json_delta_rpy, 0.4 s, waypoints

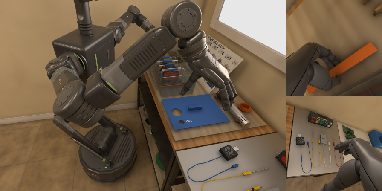R 569 -264 428, 0 0 -100, 100 0 0, 96, tips 15 -12 123, 21 106 124, 4 106 125, -13 107 122, -28 104 102. L 300 541 35, 20 -35 -91, 45 -79 40, 20, tips 15 -29 124, 23 -65 125, 6 -64 125, -10 -40 63, -21 -39 57. Base. Camera 497 -640 719, -21 72 -66, 95 31 4

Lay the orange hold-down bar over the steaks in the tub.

{"right": {"position": {"x": 0.4, "y": 0.7, "z": -0.1}, "rotation": {"roll": 0.2, "pitch": -0.1, "yaw": 0.0}}, "left": {"position": {"x": -10.7, "y": -2.4, "z": 17.5}, "rotation": {"roll": -0.5, "pitch": 0.0, "yaw": 0.5}, "grip": 0.04, "thumb": {"thumb_x": 0.8, "thumb_y": -13.0, "thumb_z": -3.7}, "index": {"index_x": -0.9, "index_y": 7.3, "index_z": -2.3}, "middle": {"middle_x": -0.2, "middle_y": 7.3, "middle_z": -2.6}, "ring": {"ring_x": 0.1, "ring_y": 0.0, "ring_z": -4.5}, "little": {"little_x": 0.3, "little_y": -0.4, "little_z": -3.1}}, "base": {"forward": 0.1, "left": -0.5, "turn_left": 0.0}}
